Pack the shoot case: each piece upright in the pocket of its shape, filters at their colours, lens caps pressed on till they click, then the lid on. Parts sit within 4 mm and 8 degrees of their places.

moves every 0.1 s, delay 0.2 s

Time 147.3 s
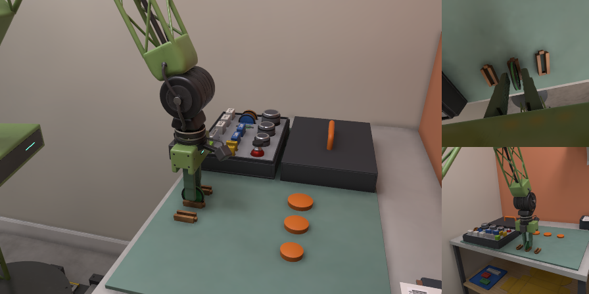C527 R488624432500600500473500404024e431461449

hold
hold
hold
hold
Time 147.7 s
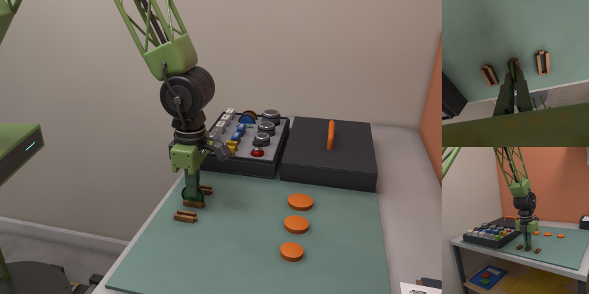C527 R488624432500600500473500404007e431461449

hold
R500492500
R500482501
R501469505
R505461512
R510462524
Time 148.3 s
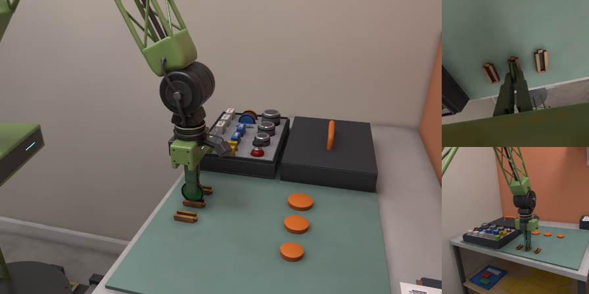C527 R488619432500600500473500404007e427457451

R514469535
R518478543
R519485547
R520493549
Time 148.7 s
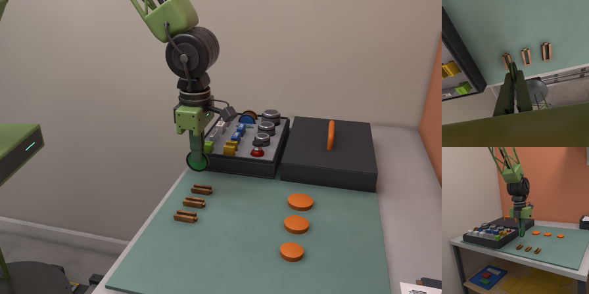C527 R492604444500600500473500404007e421451462

R520497549
R519499549
R520499549
R520500549
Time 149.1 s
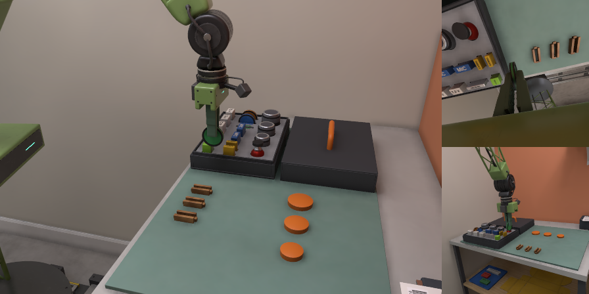C527 R501601465500600500472500404007e424452474

R520501549
R519501549
R520501549
R520503549
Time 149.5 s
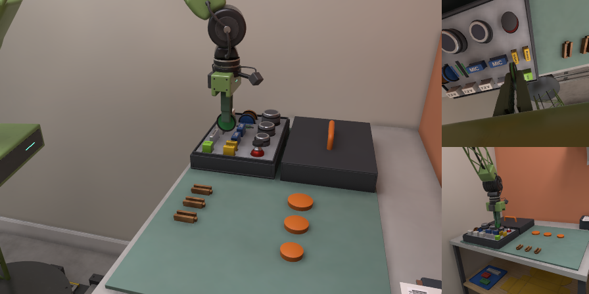C527 R509601487500600500473500404007e429455486

R519506548
R517510544
R515514538
R511516526
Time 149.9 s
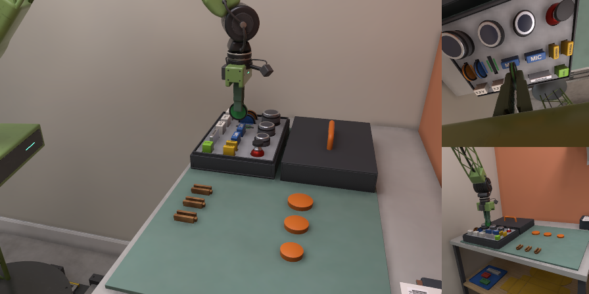C527 R517603508500600500472500404007e435461498

R506516514
R502512505
R500507502
R500503500
